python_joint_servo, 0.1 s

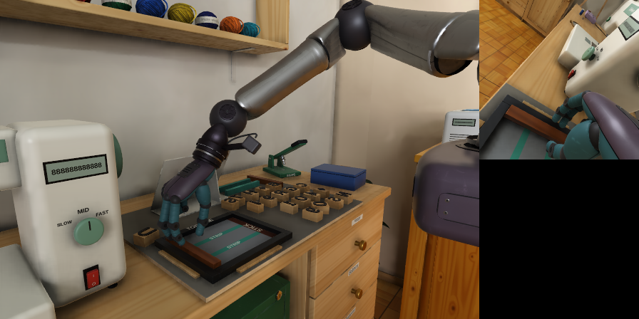R joints 26 70 58 99 -43 26 -46, 493 221 815, 1 -2 -100, 10 100 -2, 29, tips 15 26 124, 24 70 126, 7 69 125, -10 41 60, -22 40 54. Torso joints 684. Base. Camera 63 521 1062, 69 -70 -20, -72 -70 -1
arm.servo_j([0.462, 1.228, 1.009, 1.732, -0.744, 0.453, -0.809])
arm.gripper.move(0.029)
arm.move_thumb(0.015, 0.026, 0.124)
arm.move_index(0.024, 0.070, 0.126)
arm.move_middle(0.007, 0.069, 0.125)
arm.move_ring(-0.010, 0.041, 0.060)
arm.move_little(-0.022, 0.040, 0.054)
torso.move(0.684)
base.move(0.000, 0.000, 0.000)

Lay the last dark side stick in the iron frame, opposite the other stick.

arm.servo_j([0.498, 1.133, 0.945, 1.791, -0.716, 0.341, -0.674])
arm.move_thumb(0.015, 0.025, 0.124)
arm.move_index(0.023, 0.070, 0.126)
arm.move_ring(-0.010, 0.040, 0.065)
arm.move_little(-0.021, 0.040, 0.057)
